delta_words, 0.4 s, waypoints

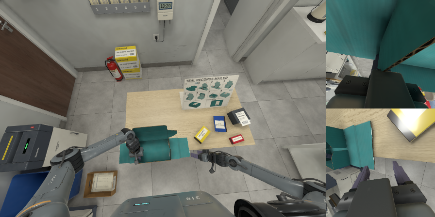R 253 918 -25, -56 82 14, 82 52 22, 68. L -186 924 -58, 5 88 -47, 99 0 10, 7. Base. Camera 1745, 0 93 36, 100 0 0

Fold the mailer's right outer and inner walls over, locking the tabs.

R right 1 down 69 near 5 tipaway 4 cw 13 tipleft 4 L down 5 near 3 tipnear 3 close 6 B500500500
